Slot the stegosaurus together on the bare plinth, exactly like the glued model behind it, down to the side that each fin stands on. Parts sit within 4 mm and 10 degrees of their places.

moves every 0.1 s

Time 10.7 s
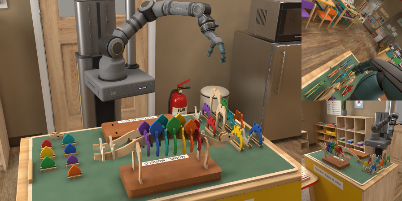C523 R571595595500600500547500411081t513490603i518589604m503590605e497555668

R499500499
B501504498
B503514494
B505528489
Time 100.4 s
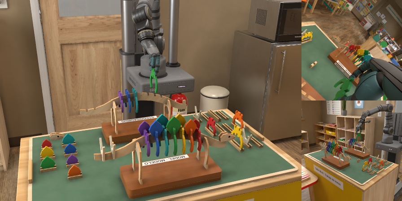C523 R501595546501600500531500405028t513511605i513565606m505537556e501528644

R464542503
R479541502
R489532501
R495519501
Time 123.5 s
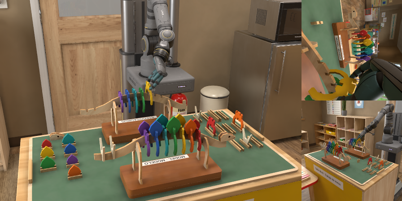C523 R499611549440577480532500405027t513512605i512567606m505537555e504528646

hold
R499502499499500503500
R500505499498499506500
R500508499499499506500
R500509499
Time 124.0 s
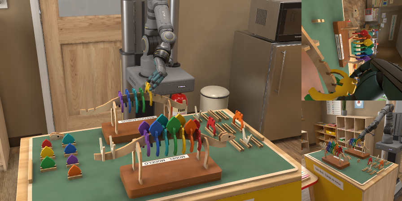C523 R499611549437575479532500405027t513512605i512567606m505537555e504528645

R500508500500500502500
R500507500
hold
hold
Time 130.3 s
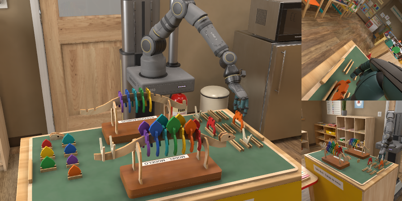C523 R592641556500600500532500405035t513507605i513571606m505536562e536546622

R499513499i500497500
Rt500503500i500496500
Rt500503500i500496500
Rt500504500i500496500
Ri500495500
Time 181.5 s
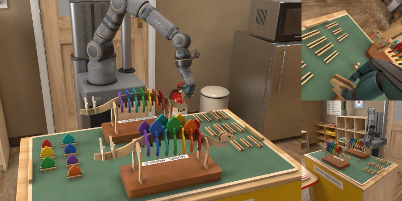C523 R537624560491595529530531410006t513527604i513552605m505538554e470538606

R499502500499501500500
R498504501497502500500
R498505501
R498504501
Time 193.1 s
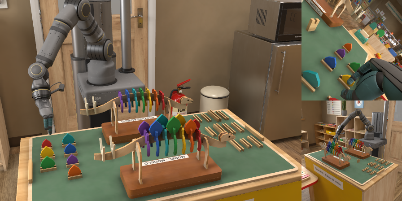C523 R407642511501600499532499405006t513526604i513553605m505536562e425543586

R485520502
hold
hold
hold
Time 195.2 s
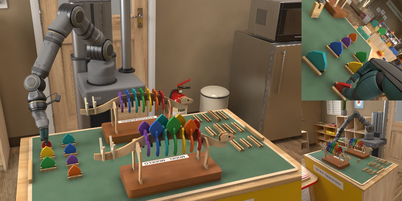C523 R404652512501600500532500405000t513530604i514549605m505536562e420549582

Rt500503500i501496500
Rt500503500i500496500
R500500500t500501499i500498499
Rt500504499i500495498m500500498
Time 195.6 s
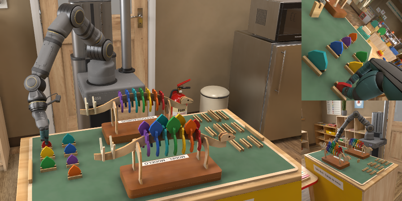C523 R404652512501600500532500405000t513531604i514547606m505536562e420549582

R500496500m500500497
R500490500t501506499
R504481499m500500497
R511473499
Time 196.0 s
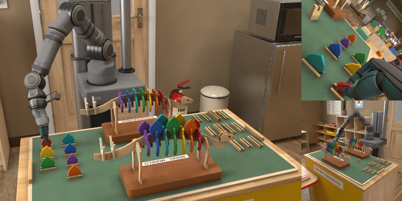C523 R404649512501600500532500405000t513532604i514546605m505537558e421547583

R524466498i501495498m500500498
R539461498
R550458498
R557458500500500500500
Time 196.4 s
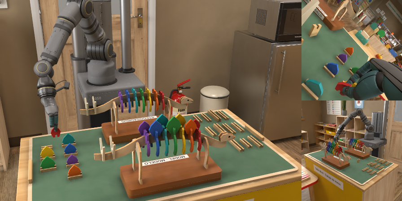C523 R414638511500600500532500405000t513532604i514546605m505537557e428540589

R561460501t500504498m500501499
R563462503
R564463504
R564464506
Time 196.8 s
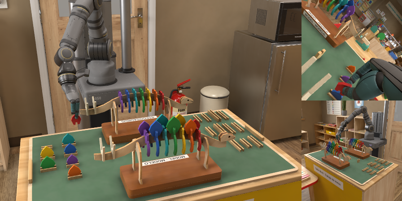C523 R436624513500600500532500405000t513531604i514546605m505538556e437534598

R564466508500501500500
R564468511
R565469513500501499500
R565470515
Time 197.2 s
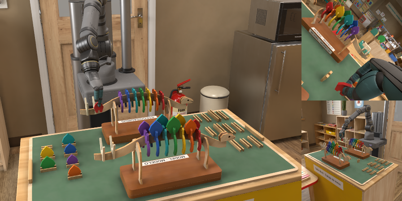C523 R457614516500600500532500405000t513531604i514546605m505538556e442530608

R565471518
R565473521
R564475525
R563477528
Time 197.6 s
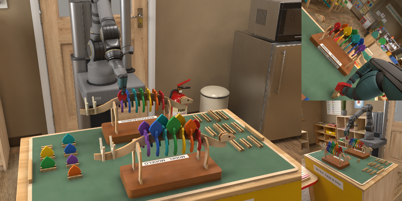C523 R477606524500600500532500405000t513531604i514546605m505538556e443529615

R562481533500501499500
R560484537
R557489542
R553494547500501500500
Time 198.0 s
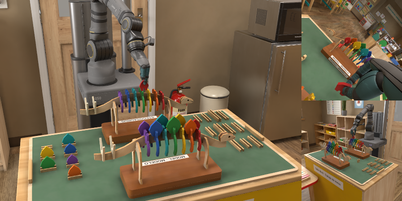C523 R494601534501600500531499405000t513531604i514546605m505538556e443528620

R547502551
R540511554
R530518548
R519523536
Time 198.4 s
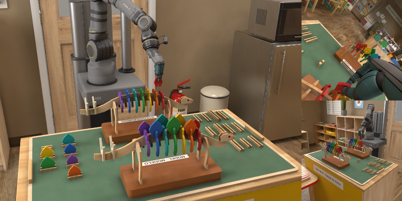C523 R509604552500600499531499405000t513531604i514546605m505538556e443528624

R510521522
hold
hold
hold
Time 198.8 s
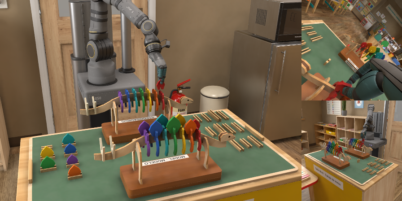C523 R510609556501600499531499405000t513531604i514546605m505538556e443528624

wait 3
R499500499
hold
R499500498
Rt501505499i500496499
hold
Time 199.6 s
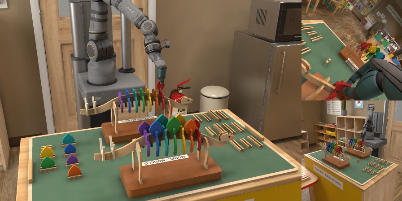C523 R510609556501600500531499405000t513531604i514546605m505538556e443528624

hold
hold
R499503500499502499500
R499505501499503498500
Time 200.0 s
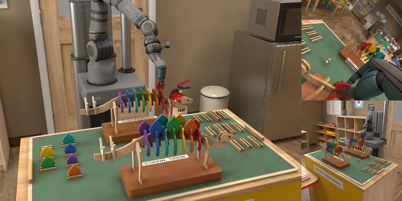C523 R510609556501600499530499405000t513532604i514547605m505538556e443528624

R499507501499503498500
R499507500
R499508500
R499507499
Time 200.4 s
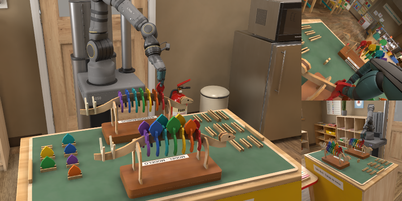C523 R510612557502600498528498404000t513532604i514547605m505538556e444528624

R499507499
R499506499499500500500
R498507502493501498500
R498507505487501496500
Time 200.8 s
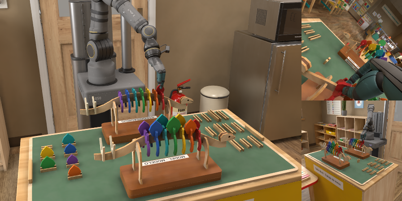C523 R510614557503600495527494404000t513532604i514547605m505538556e445528623

R498505505488500496500
R499503504492499497500
R500501501
hold
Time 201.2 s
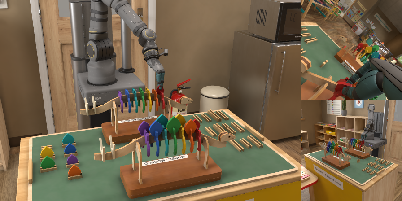C523 R510615558506599486527485405000t513532604i514547605m505538556e444528625

hold
hold
Rt500502499i500497499
R499500499500500499500t500499500i500499500
Ri500501500
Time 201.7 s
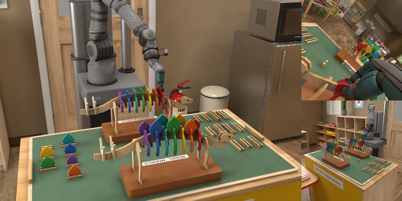C523 R510615558507599486527484405000t513531604i513547605m505538556e444528625

R499499499500500500500t500499500i500502500
Rt500498500i500503500
Rt500497500i499503500
R500495500t500497500i499504500m500500501
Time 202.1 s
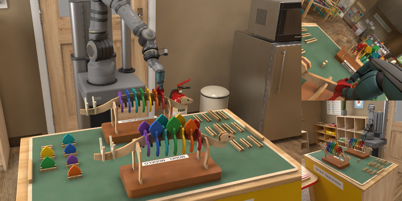C523 R510615558507599486527484405002t513529604i513549605m505538556e443528625

R500489500t500497500m500499503
R500483499m500499504
R499480498m500499503
R494480492i500501500m500500503
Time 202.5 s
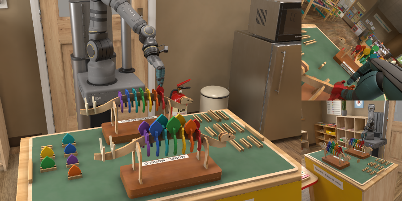C523 R510611558507599486527484405006t512526604i513552605m505537560e442528627

R487483484
R476487470501500500500
R466491458501500501500m500500501
R458496448502500501500
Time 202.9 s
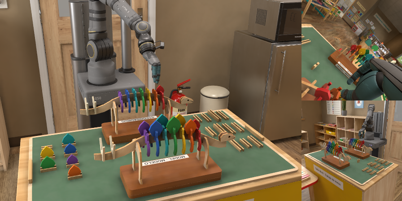C523 R504606550506599486528485405006t512526604i513553605m505537562e440528628

R453499442502500501500
R451502440502499501500
R450504439502499501500
R451506439502499502500
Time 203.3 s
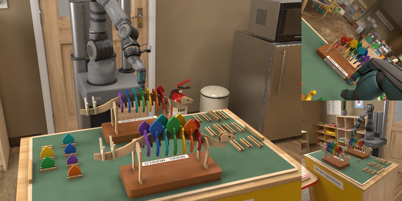C523 R490606532506599490528489405006t512526604i513553605m505536562e442528622

R451507439502499502500
R451509439502498502500
R451511440502498502500
R452514441502498501500
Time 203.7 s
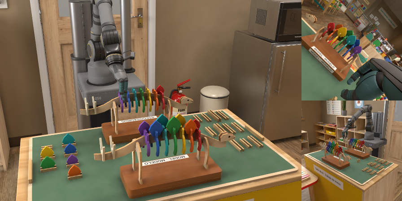C523 R474609513503600493529493405006t512526604i513553605m505536562e447530609

R453516441502498501500
R454519442502499501500
R454522442502499501500
R455526444502499501500
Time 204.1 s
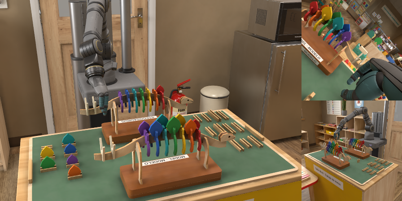C523 R460615494502600496531496405006t512526604i513553605m505536562e446537592

R455530446502499501500
R458536449502499501500
R461542452
R468551459501499501500
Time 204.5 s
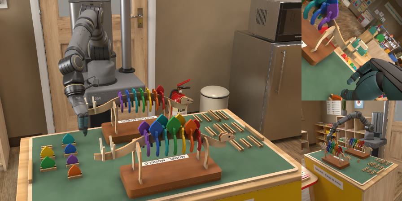C523 R446625477501600499532499405006t512526604i513553605m505536562e441552575

R475556468
R484552479
R492542489
R496527495
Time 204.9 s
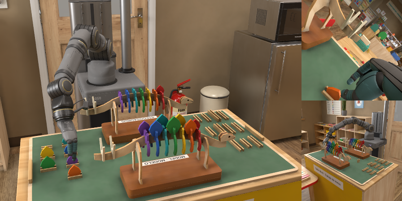C523 R439642469501600500532500405006t512526604i513553605m505536562e436567565

hold
hold
hold
hold
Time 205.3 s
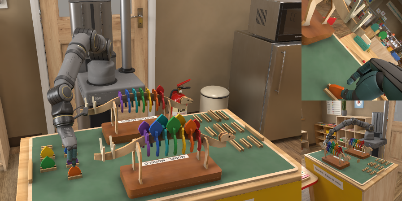C523 R439645468500600499532499405006t512526604i513553605m505536562e436569565

hold
hold
R500499501
R501499501
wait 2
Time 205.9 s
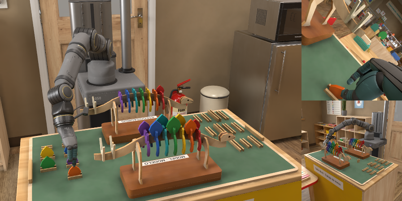C523 R439645469500600499532499405006t512526604i513553605m505536562e436569565

hold
hold
R499508500
R499516501t500502500i500497500
R499520501t500504500i500495500
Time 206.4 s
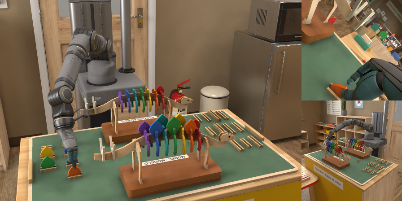C523 R439647469500600499532499405006t513526604i513553606m505536562e436570564

R500519500i500494500
R500513500t500504500i501494500
Rt500504500i501494499
Ri501494499
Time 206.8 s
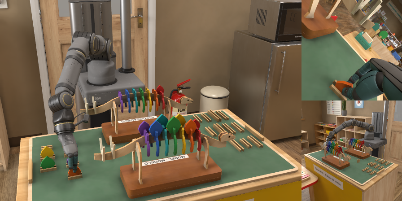C523 R439652469500600499532499405000t513530605i514546606m505536562e435572563

Rt500502499i500496499
Rt501505498i501494498m500500498
Rm500500497
R500497500t501507498i501494498
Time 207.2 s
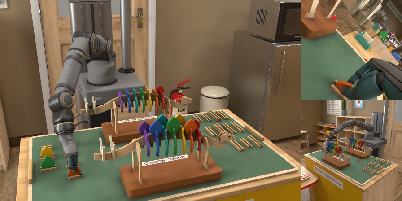C523 R439652469500600499532499405000t513530604i514545606m505537560e435572563

R500490500m500500497
R503480503
R507470508
R513461516t500505499m500500498e514463516
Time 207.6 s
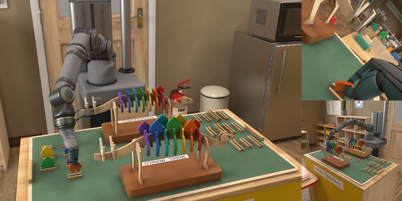C523 R440646470500600499532499405000t513531604i514545606m505537558e436569565

R520454524e517454524
R527451532
R532450537
R534452541
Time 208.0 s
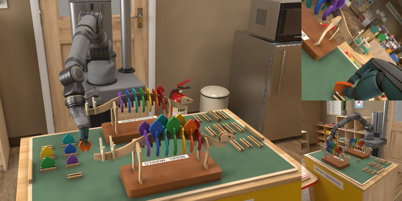C523 R449631480500600499532499405000t512530605i514545606m505537556e441553574

R536454543
R536457544t501506498
R537459545
R538461546
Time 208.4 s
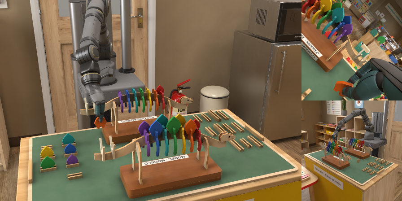C523 R460617494500600499532499405000t513531604i514545606m505537556e446540588

R540463547501499500500
R540465547
R541467548
R541470549
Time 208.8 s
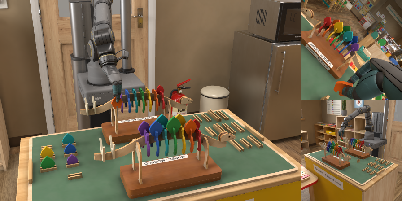C523 R473606509500600499533499406000t513531604i514545606m505537556e448532604

R542473550
R543477551
R544481552
R545486552500500500500
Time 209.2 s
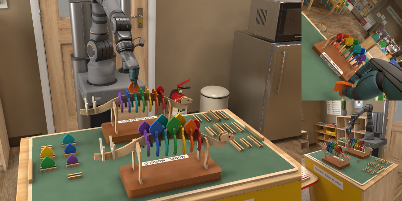C523 R487599526500600499533499406000t513531604i514545606m505537556e444529617

R545492553
R544501551
R541512548
R534520540
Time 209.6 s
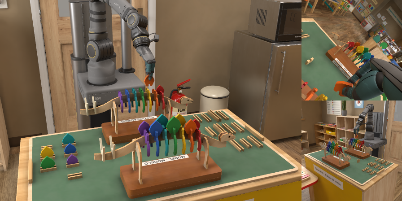C523 R499599541500600499533499406000t513531604i514545606m505537556e441528623

R524524528
R514521517
R507514508
hold
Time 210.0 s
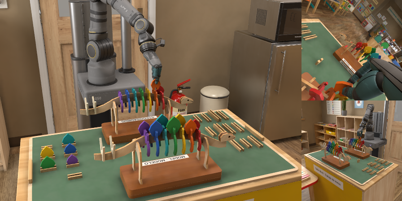C523 R505606548500600499533499406000t513531604i514545606m505537556e442528623

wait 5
R499500499
R499500498
hold
hold
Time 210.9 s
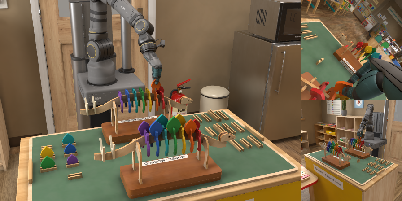C523 R505606548500600499533499406000t513531604i514545606m505537556e442528623

R499500499
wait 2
R499503499498503499500
R500505499496505498500
R500507499496505498500
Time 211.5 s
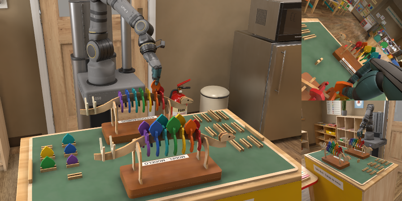C523 R505607548501600498531497405000t513531604i514545606m505537556e443528623

R500507499
R500507500
R499506500
R499506499
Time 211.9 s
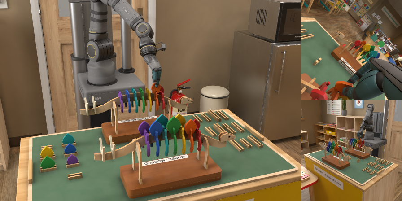C523 R505609548502600495528495404000t513531604i514545606m505537556e443528622

R499506498502500501500
R500507496507501503500
R501507494513500504500
R502506495512500504500
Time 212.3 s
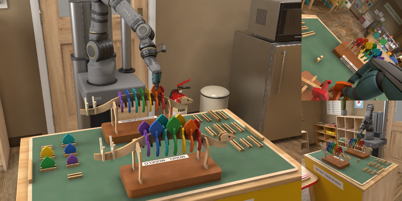C523 R505611547499600501528501404000t513531604i514545606m505537556e445528620

hold
Rt502506498
R500499499501500500500
hold
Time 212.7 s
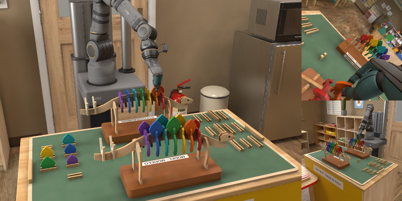C523 R506612547497600508528508404000t513531604i514545606m505537556e447529618

hold
R499500499
Rt501503499i501497499
R499500499500500499500t499500500i500499500
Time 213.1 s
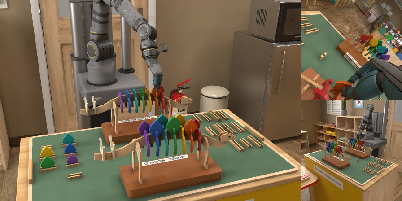C523 R506612547497600508528508404000t513531604i514545606m505537556e447529618

Rt500499500i500501500
Rt500498500i499501500
R500499500500500500500t501498500i500502500
Rt501497500i500503500
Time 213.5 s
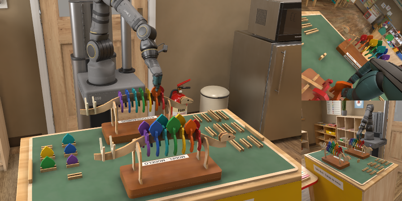C523 R506612547498600508528508404001t513528604i513547606m505537556e447529618

R500496500t500496500i499507499m500500502
R499490499t499498500i499506499m500499503
R499483499m500499503
R499477499m500499503
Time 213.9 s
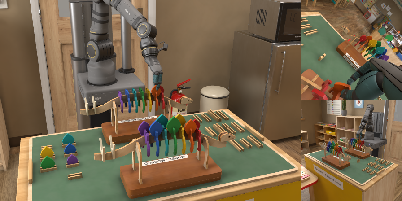C523 R506610547498600508528508404006t513525604i513553605m506536559e447529619

R497477498m500500502
R491482494
R480491486m500501501
R468500477m500501501
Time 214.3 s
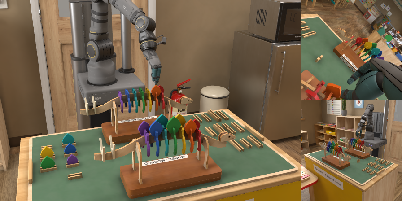C523 R503604546498600508528508404007t513525604i513554605m506536561e444528621

R457507470
R448513466499499500500m500500501
R444517464i500499500
R442519463498499500500
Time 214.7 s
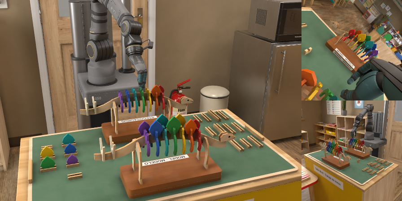C523 R489607536498600507529508405007t513525604i513554605m506536562e444528619

R441521463
R441522464498499500500
R440522465497499499500
R440522465
